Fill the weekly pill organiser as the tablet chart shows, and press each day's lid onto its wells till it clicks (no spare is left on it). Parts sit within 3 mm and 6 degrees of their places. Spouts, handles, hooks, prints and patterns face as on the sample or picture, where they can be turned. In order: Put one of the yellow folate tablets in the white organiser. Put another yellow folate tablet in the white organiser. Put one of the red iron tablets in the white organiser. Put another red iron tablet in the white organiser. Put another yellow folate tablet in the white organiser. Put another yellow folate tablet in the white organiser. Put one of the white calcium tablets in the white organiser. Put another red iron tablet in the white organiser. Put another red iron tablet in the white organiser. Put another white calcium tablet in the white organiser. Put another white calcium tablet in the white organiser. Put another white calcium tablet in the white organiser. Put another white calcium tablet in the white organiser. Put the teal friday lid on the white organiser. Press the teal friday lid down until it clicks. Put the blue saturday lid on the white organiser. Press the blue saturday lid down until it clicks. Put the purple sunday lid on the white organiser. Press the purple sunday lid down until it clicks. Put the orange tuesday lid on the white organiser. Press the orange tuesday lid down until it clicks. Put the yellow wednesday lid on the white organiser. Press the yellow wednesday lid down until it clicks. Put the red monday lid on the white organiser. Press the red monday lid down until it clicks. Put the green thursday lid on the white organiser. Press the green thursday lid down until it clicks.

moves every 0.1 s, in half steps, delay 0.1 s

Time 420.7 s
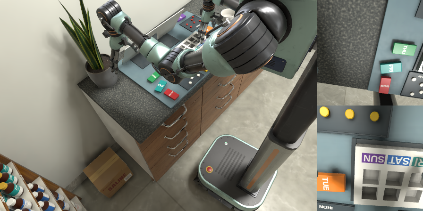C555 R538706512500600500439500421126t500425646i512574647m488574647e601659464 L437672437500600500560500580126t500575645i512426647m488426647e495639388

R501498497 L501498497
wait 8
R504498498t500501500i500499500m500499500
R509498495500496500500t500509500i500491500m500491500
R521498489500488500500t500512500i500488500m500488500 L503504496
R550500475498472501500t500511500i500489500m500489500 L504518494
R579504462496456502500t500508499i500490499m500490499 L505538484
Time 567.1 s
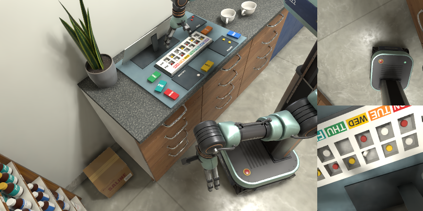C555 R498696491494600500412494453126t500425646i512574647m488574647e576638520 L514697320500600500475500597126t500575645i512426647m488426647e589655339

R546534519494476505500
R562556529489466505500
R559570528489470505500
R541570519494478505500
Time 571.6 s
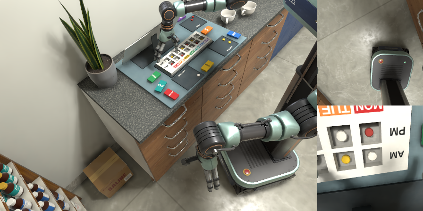C555 R482707482489599491427486433126t500426645i512574647m488574647e567649502 L514697319500600500475500597126t500575645i512426647m488426647e589655339

R579448532
R576472526
R556488518
R529496508
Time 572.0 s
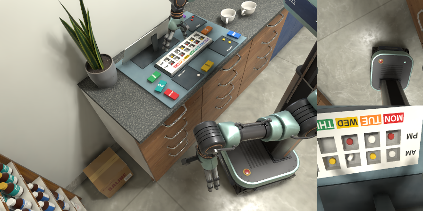C555 R495697487489599491428486433126t500425645i512574647m488574647e576637521 L514697320500600500475500597126t500575645i512426647m488426647e589655339

hold
hold
hold
hold
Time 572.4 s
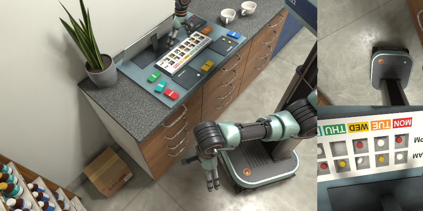C555 R499696488489599490427486433126t500425645i512574647m488574647e578633525 L513697319500600500475500597126t500575645i512426647m488426647e589655339

hold
hold
R504498500
hold
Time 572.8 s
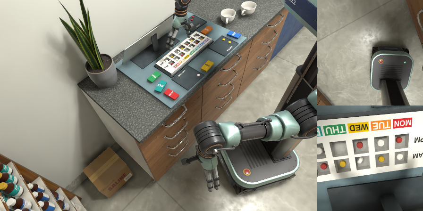C555 R499696488489599490427486433126t500425645i512574647m488574647e578633525 L514697319500600500475500597126t500575645i512426647m488426647e589655339

hold
hold
hold
R494500496
R482508491
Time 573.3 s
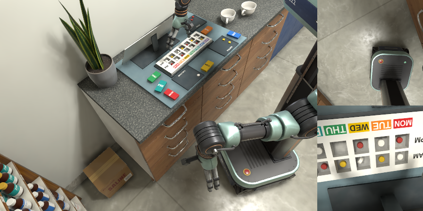C555 R499696489489599490427486433126t500425645i512574647m488574647e578633525 L514697319500600500475500597126t500575645i512426647m488426647e589655339

R454530481
R434550471
R431564466
R445564472
